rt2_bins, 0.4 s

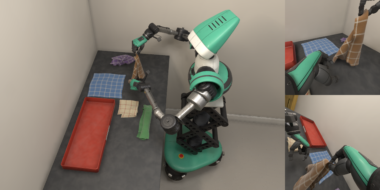R 506 -146 1117, 25 15 -96, 71 64 29, 0, tips 16 40 123, 17 55 124, 7 45 63, -11 43 56, -22 42 51. L 472 -25 945, -17 -63 -76, -96 27 -1, 27, tips 15 -18 125, 15 -76 126, 6 -43 74, -10 -40 66, -22 -39 59. Base. Camera 272 1253 2229, 9 -67 -74, -99 -13 0

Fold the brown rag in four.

0 117 142 124 103 124 167 255 128 128 128 128 128 128 128 128 128 128 128 128 128 128 128 118 136 124 119 123 122 188 128 127 128 128 129 128 128 128 128 128 128 128 128 128 128 128 128 128
